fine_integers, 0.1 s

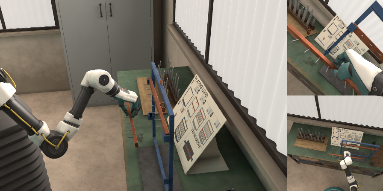R 491 -349 995, 4 -2 -100, 92 -38 5, 6, tips 15 36 124, 22 57 126, 4 55 125, -13 53 122, -28 52 109. Base. Camera -135 -1216 1681, 55 67 -49, 76 -64 -3
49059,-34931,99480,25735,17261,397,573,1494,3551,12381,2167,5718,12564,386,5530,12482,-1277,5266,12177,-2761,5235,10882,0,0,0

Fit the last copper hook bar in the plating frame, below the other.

49014,-34955,99796,25726,17256,398,0,1436,7065,10579,1970,3170,11249,484,4545,11966,-1167,4522,11826,-2670,5200,10874,-2173,-2588,-16
